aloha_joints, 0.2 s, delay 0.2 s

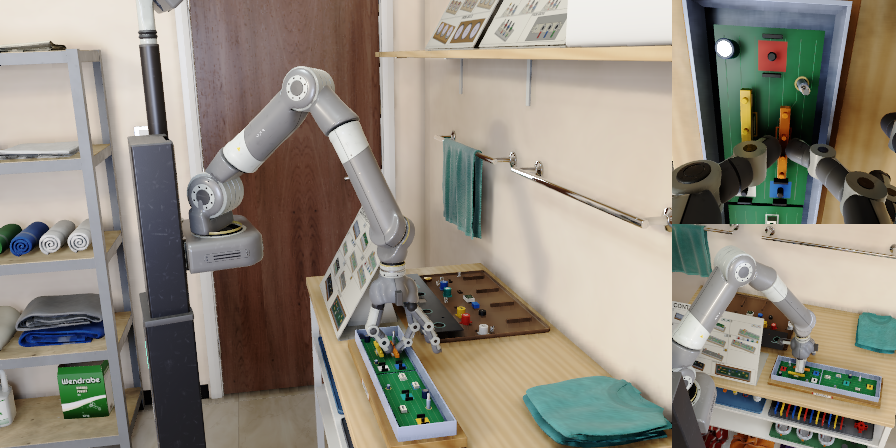R joints 40 42 -12 108 5 36 -59, 391 -406 60, -1 -3 -100, 98 -19 0, 3, tips 0 -15 175, 30 95 176, 0 11 178, -30 95 176. Torso joints 822. Base. Camera -190 -1717 738, 31 92 -26, 94 -33 -4
[0.701, 0.727, -0.214, 1.889, 0.079, 0.620, -1.036, 0.02, 0.000, -0.015, 0.175, 0.030, 0.095, 0.176, 0.000, 0.011, 0.178, -0.030, 0.095, 0.176, 0.822, 0.000, 0.000, 0.000]

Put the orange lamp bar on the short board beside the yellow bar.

[0.701, 0.727, -0.214, 1.889, 0.080, 0.619, -1.036, 0.06, 0.000, -0.018, 0.175, 0.030, 0.095, 0.176, 0.000, 0.015, 0.178, -0.030, 0.095, 0.176, 0.822, 0.000, 0.000, 0.000]
